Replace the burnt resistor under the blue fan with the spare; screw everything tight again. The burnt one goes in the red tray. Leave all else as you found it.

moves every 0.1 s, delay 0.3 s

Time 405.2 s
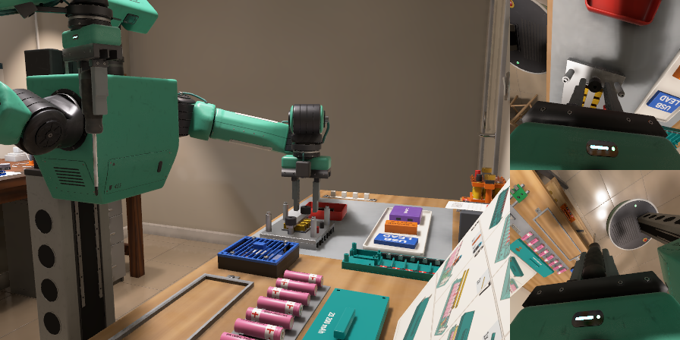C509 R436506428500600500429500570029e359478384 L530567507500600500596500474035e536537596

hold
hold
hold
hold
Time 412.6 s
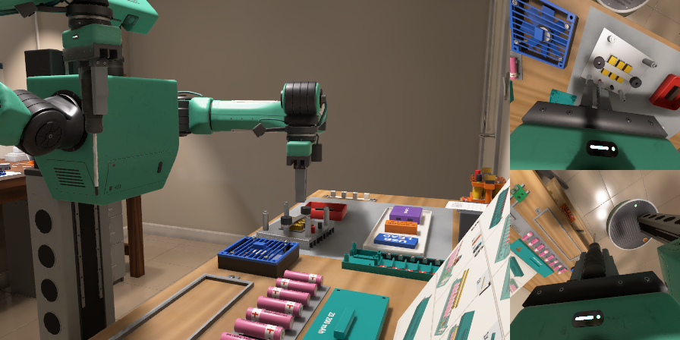C509 R436506428500600500429500570029e359478384 L523555478500600500503500600009e538512567

L491505467500451500500e488501465
L492513472500458500500e489506472
L495521481499470499500
L498525491499485499500
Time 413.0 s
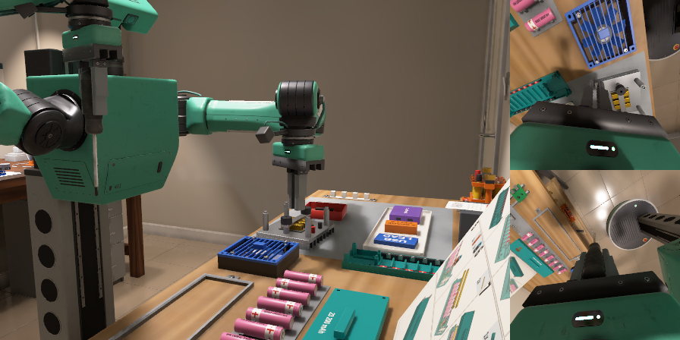C509 R436506428500600500429500570029e359477384 L520555464500600500439500579009e535512555

L499522499
hold
L499501501500500500500
L499499501
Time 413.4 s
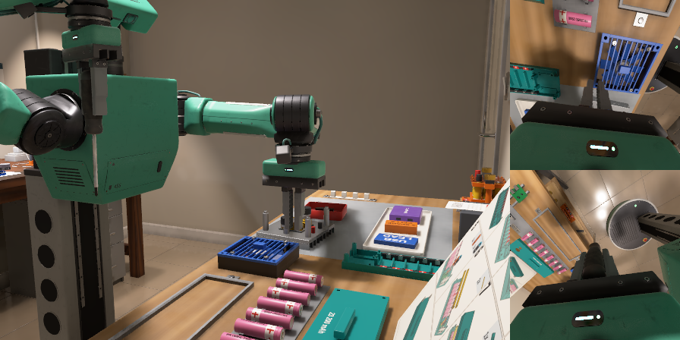C509 R436506428500600500429500570029e359477384 L518565454500600500410500544009e531518547

hold
hold
hold
hold
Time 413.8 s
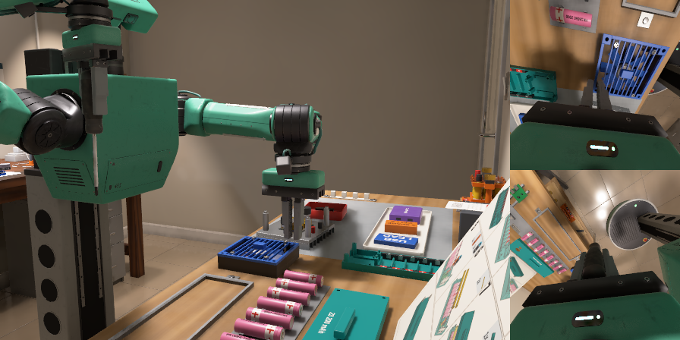C509 R436506428500600500429500570029e359477384 L517567454500600500410500544009e531518546

L499507502
L499514503
L499516503500499500500
L499513502
L499513501
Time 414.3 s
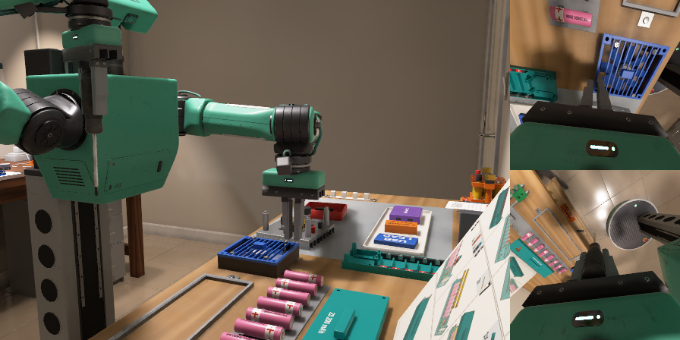C509 R436506428500600500429500570029e359477384 L517568454500600500410500544009e531519547

L500512501
L500506501
L499501501
L499499501
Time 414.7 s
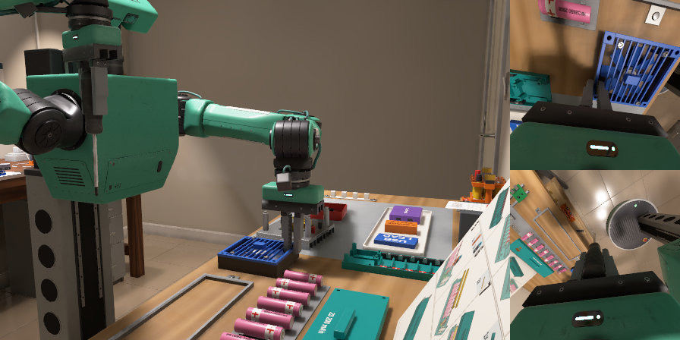C509 R436506428500600500429500570029e359477384 L517575455500600500410500543009e531523547

hold
hold
L500499501499500500492
hold
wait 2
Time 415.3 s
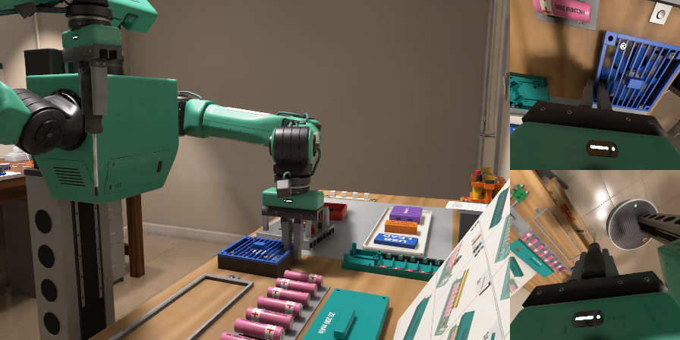C509 R436506428500600500429500570029e359477384 L517577455500600500410500543009e531524547

L499499501
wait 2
L499485501
L499469502e502482499
L501453504e503473500
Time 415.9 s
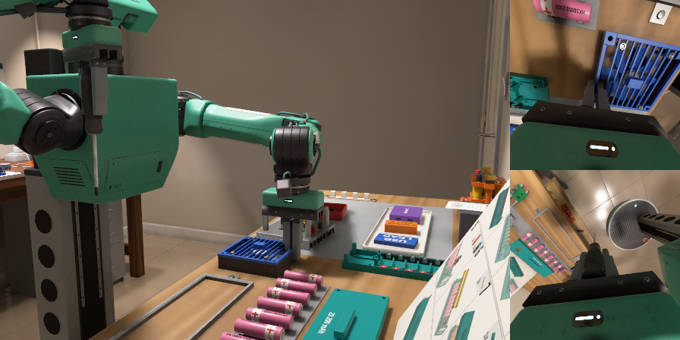C509 R436506428500600500429500570029e359477384 L517577455500600500410500543005e531524547

L504447509500501501500
L513459526500502501500
L523478544500503500500
L529491555500504500500
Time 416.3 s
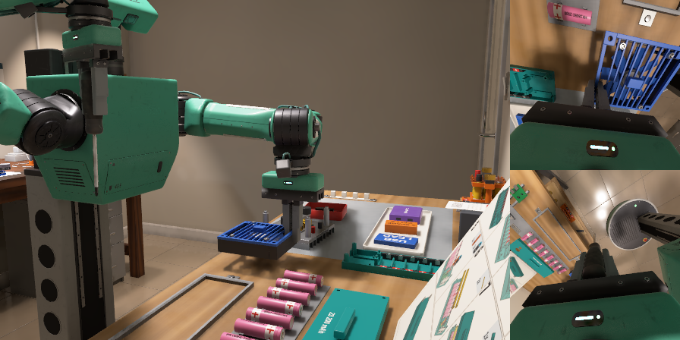C509 R436506428500600500429500570029e359478384 L518565455501600499410501543005e532517548

L530497557501504501500e513499555
L529500555501504501500
L527501551500503500500
L519508539500502500500
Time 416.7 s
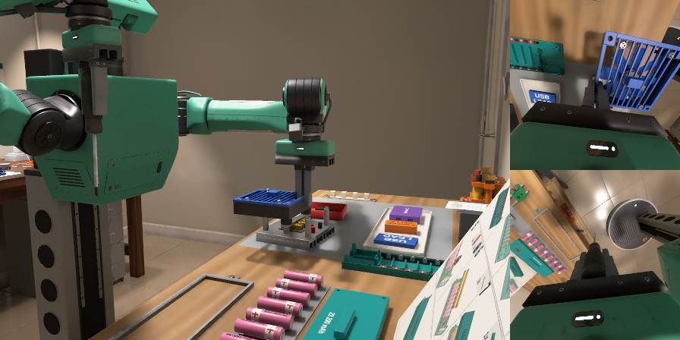C509 R436506428500600500429500570029e359478384 L528554474500600499412501548005e538512569

L511513524
L505509511501501500500
hold
hold
